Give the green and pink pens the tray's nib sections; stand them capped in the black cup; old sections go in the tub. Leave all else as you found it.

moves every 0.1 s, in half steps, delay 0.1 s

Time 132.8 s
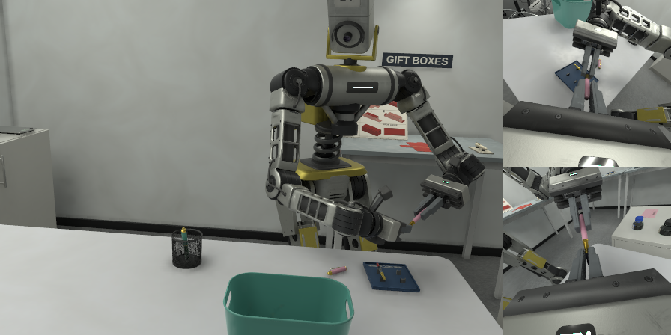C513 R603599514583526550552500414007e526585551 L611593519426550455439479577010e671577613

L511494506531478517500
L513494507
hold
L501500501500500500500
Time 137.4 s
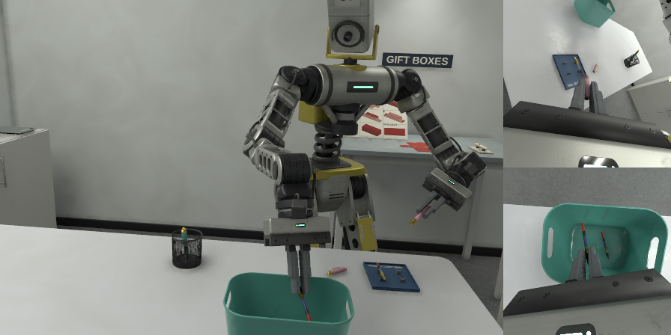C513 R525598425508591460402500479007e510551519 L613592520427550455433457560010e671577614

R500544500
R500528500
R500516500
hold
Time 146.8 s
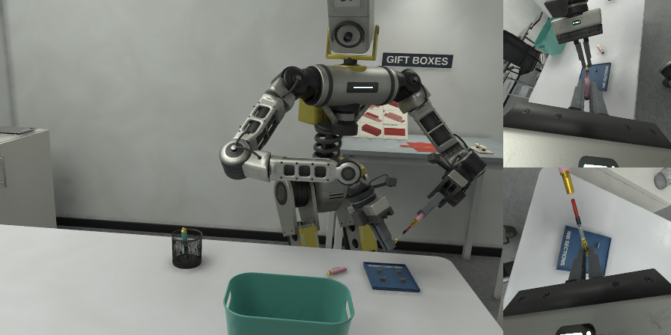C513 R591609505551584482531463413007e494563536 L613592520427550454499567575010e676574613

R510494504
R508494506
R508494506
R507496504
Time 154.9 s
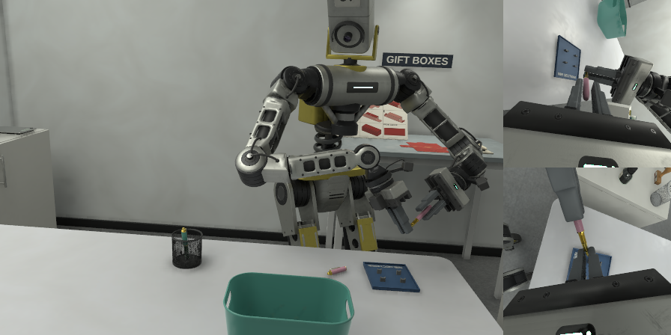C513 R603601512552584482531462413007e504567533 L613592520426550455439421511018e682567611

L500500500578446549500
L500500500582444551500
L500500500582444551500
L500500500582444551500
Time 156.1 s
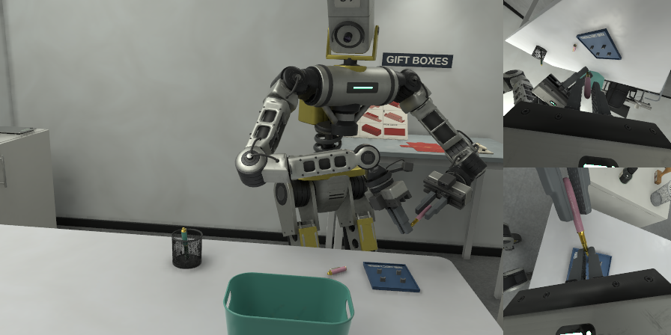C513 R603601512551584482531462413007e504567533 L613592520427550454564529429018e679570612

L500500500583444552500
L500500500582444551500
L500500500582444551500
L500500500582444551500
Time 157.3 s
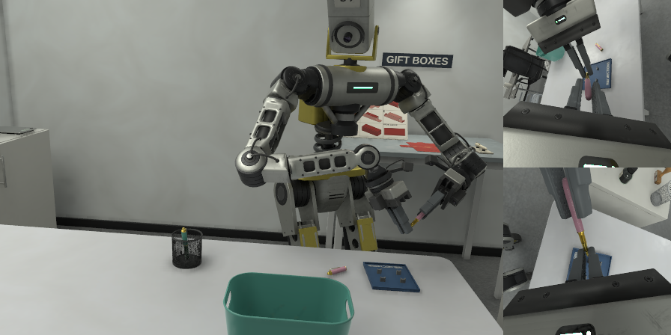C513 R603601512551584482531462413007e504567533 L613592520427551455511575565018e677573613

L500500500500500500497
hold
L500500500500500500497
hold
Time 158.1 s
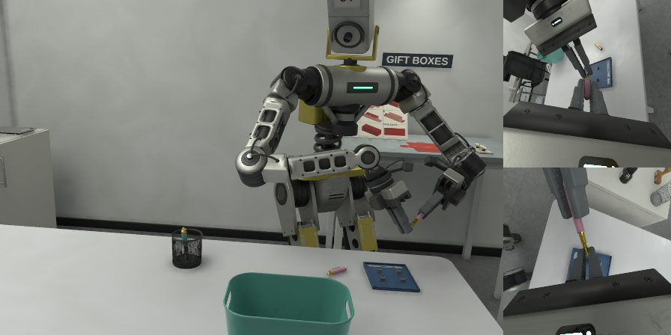C513 R603601512551584482531462413007e504567533 L613592520427551455521580556011e677572613

L499498499418556449500
L499498499417556451500
L499498499417556451500
L500498500417556451500
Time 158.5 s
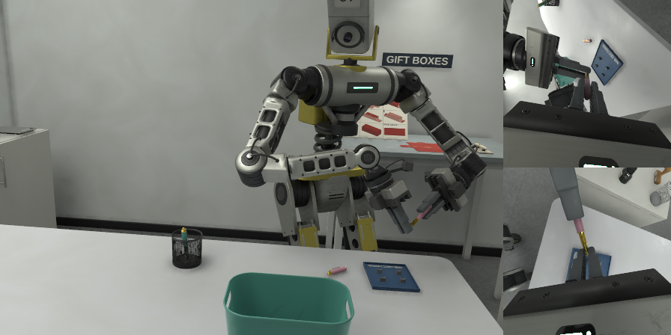C513 R603601512552584482531462413007e504567533 L613592520427551455561578489011e679571612

L500498500417556451500
L500498500417556451500
L499500499418556449500
L499500501418556449500
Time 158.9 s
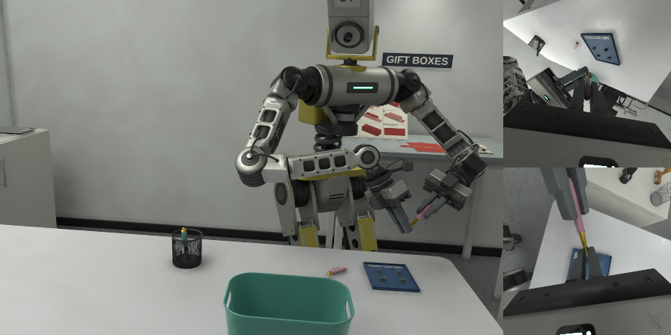C513 R603601512552584482531462413007e504567533 L613592520427550454561518422011e680569612

L499500501418556449500
L499500501418558449500
L500500500418558449500
L500500500418556449500
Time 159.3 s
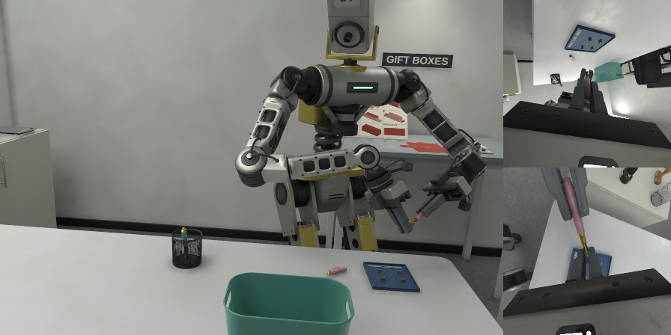C513 R603601512552584482531462413007e504567533 L613592520427550454525457413011e681569612

L500500500417556451500
L500498500417556451500
L500498500418556449500
L500498500418556449500
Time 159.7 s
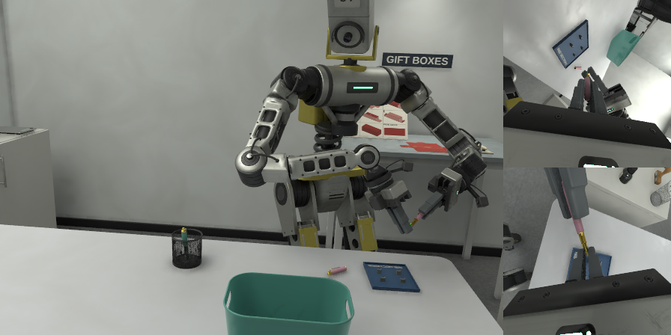C513 R603601512552584482531462413007e504567533 L613592520426550455464414463011e682568611

L500500500422552453500
L500500500450534470500
hold
hold
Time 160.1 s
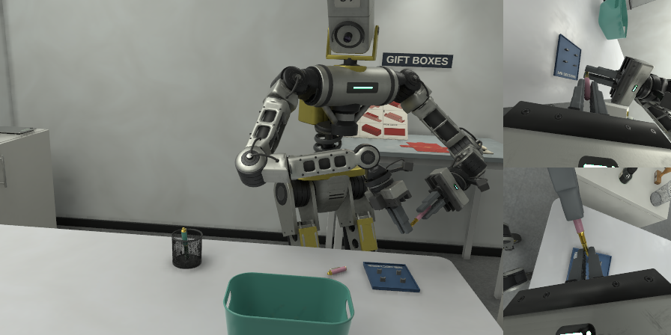C513 R603601512552584482531462413007e504567533 L613592520426551455438424516011e682567611

L500498500499500501500
hold
hold
hold
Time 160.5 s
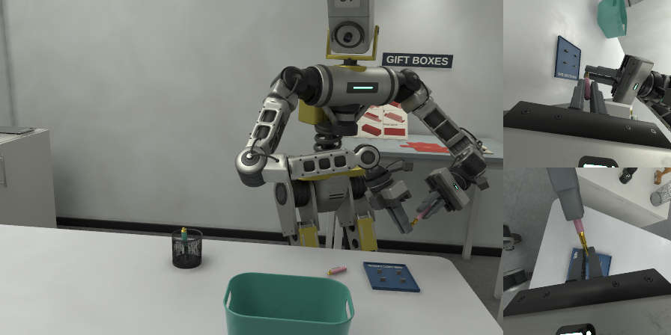C513 R603601512552584482531462413007e504567533 L613592520427550455437424517011e682567611

hold
L500500500500500500507
hold
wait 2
L500500500518488513500
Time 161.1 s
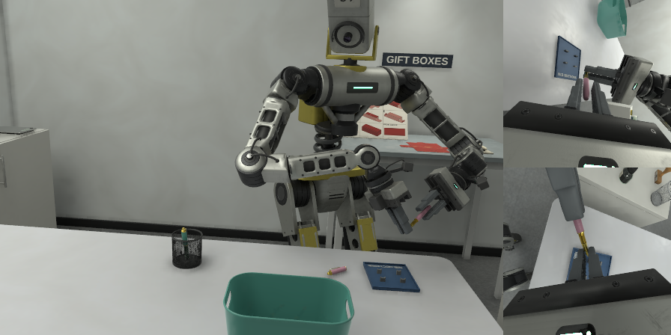C513 R603601512551584482531462413007e504567533 L613592520427550455437424517018e682567611

L500500500551466531500
L500500500574450545500
L500500500582444551500
L500500500583444552500e490510504
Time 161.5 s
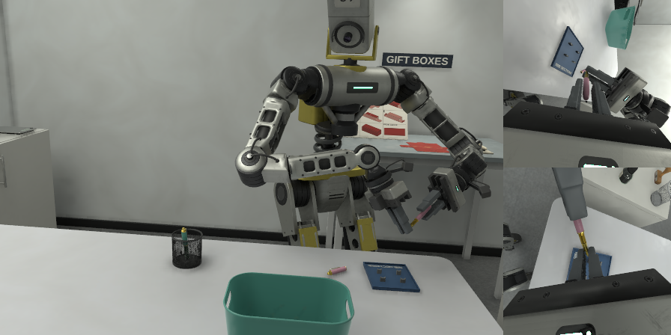C513 R603601512551584482531462413007e504567533 L613592520426550455460414470018e682568611

L500500500582444551500
L500500500582444551500
L500500500582444551500
L500500500582444551500
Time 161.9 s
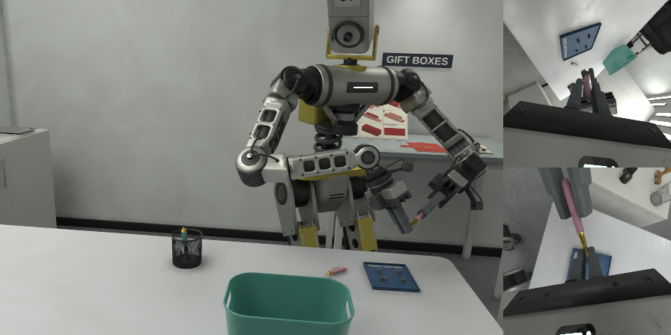C513 R603601512552584482531462413007e504567533 L613592520426550455506438422018e680569612

L500500500582444551500
L499500499582444551500
L500500500582444551500
L500500500582444551500
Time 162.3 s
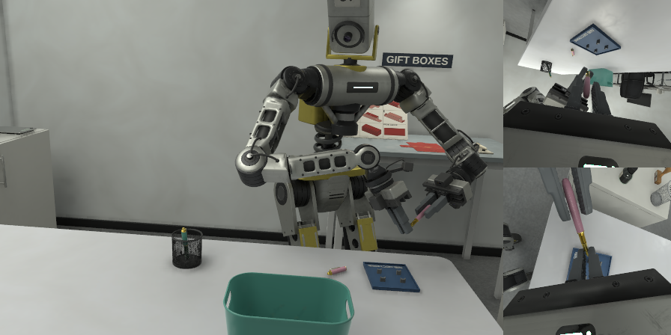C513 R603601512551584482531462413007e504567533 L613592520426550455554503416018e680570612

L500500500582444551500
L500500500582444551500
L500500500582444551500
L500500500582444551500
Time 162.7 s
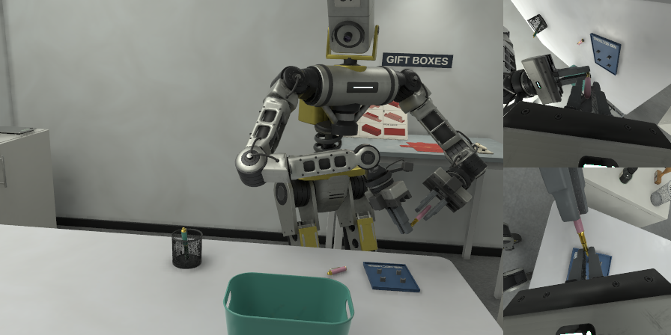C513 R603601512551584482531462413007e504567533 L613592520426550454567565464018e679571613

L500500500585444551500
L500500500583444552500
L500500500582444551500
L500500500564456538500e490510501
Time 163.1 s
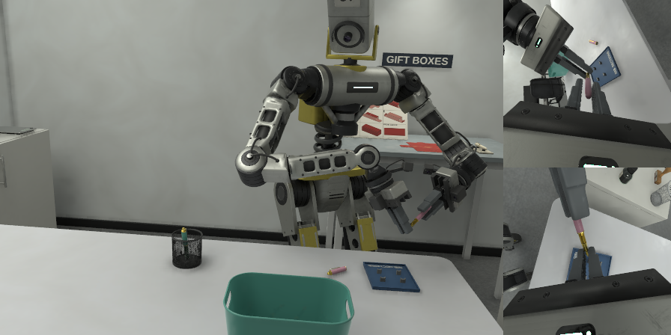C513 R603601512551584482531462413007e504567533 L613592520426550455536586536018e678572613

L500500500533478518500
hold
L500500500
hold
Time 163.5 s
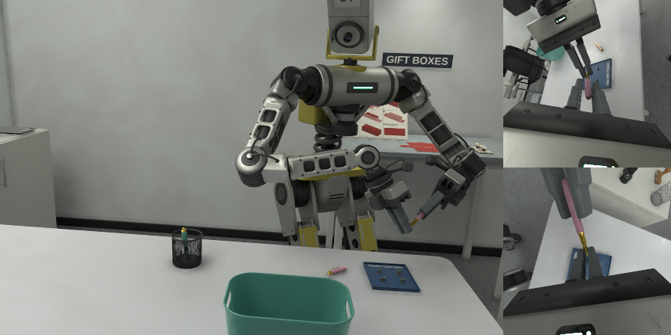C513 R603601512551584482531462413007e504567533 L613592520427551455511575565018e676573613

L500500500500500500497
hold
L500500500500500500497
hold
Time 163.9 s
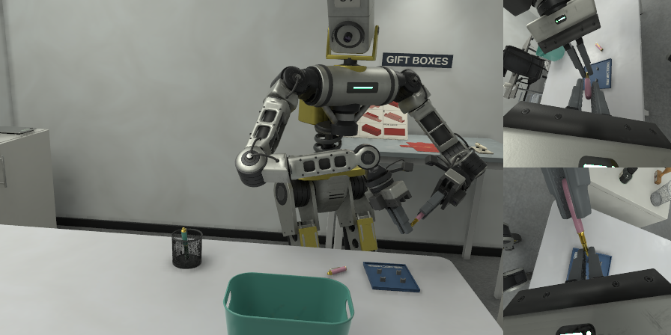C513 R603601512551584482531462413007e504567533 L613592520427551455511575565012e676573613

L500500500500500500497
hold
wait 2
L500500500480512489500
L500500500449534469500
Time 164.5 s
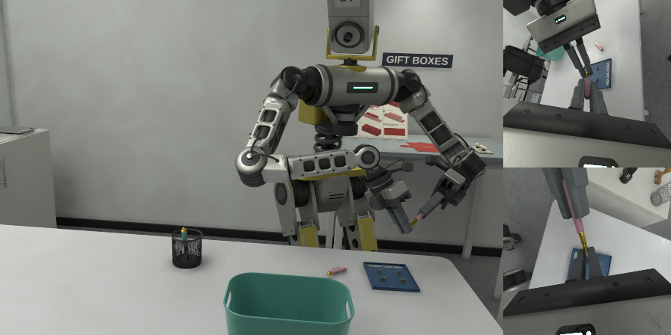C513 R603601512551584482531462413007e504567533 L613592520427551455511575565011e676573613

L500500500426550455500
L500498500418556449500
L500498500418556449500
L499498499417556451500
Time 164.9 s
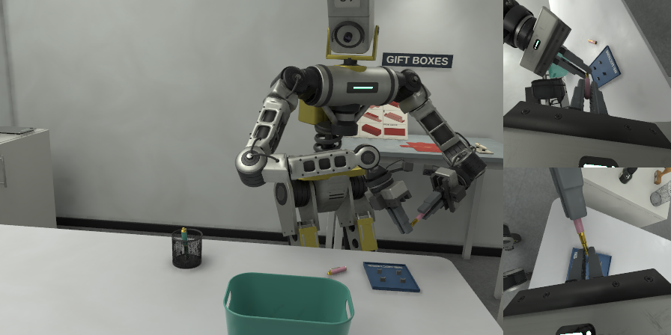C513 R603601512552584482531462413007e504567533 L613592520427551455554584507011e678571613

L499498499417556451500
L500498500417556451500
L500498500417556451500
L500500500418556449500
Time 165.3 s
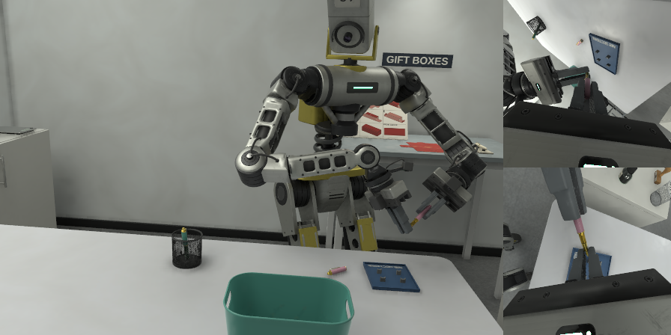C513 R603601512552584482531462413007e504567533 L613592520427550454568550447011e679570612

L500500500418556449500
L500500500418558449500
L499498501418558449500
L499498501418556449500
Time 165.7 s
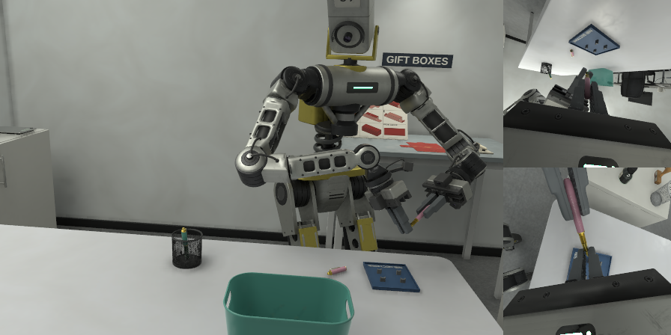C513 R603601512552584482531462413007e504567533 L613592520427550454543482411011e680569612

L500500500417556451500
L500500500418558449500
L500500500418556449500
L500500500418556449500
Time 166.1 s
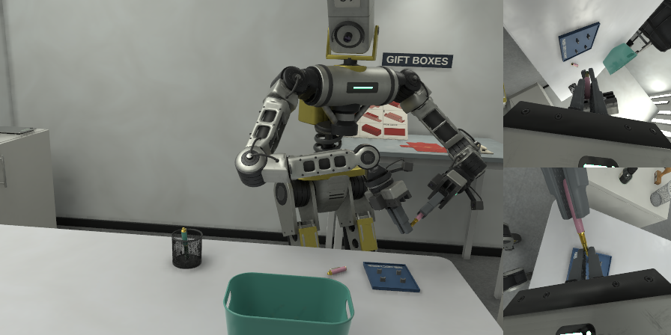C513 R603601512552584482531462413007e504567533 L613592520426550455490426434011e681568612

L500498500418556449500
L501498499418556449500
L500498500435544460500
L500498500467522482500
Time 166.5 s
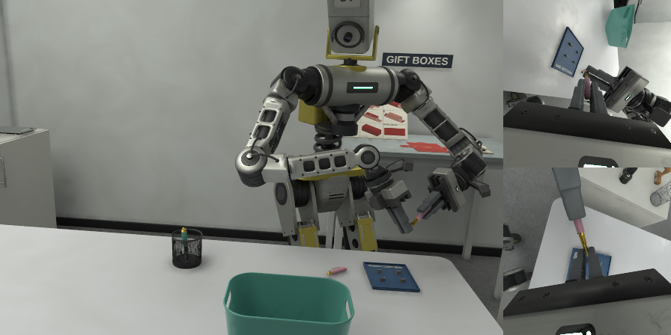C513 R603601512552584482531462413007e504567533 L613592520427551455444417499011e682567611

L500498500490506496500
hold
hold
L500500500500500503507
